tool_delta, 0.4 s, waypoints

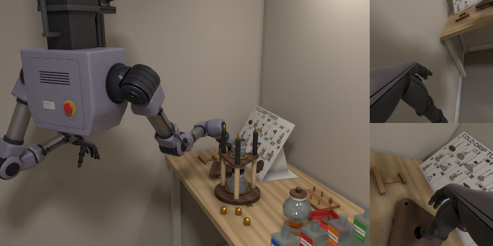R 198 644 1601, 0 100 -1, 66 1 75, 54, tips 15 12 124, 24 81 125, 5 81 125, -11 40 67, -27 37 60. L -470 626 1558, 1 100 0, -47 0 -88, 96, tips 15 12 123, 26 -105 124, 5 -106 125, -16 -106 122, -40 -102 103. Base. Camera 706, 0 27 96, 100 1 0

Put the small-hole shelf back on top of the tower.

R500501528499500500500t500501500i500499500m500500500r500500500l500500500 L500500500 B500500500
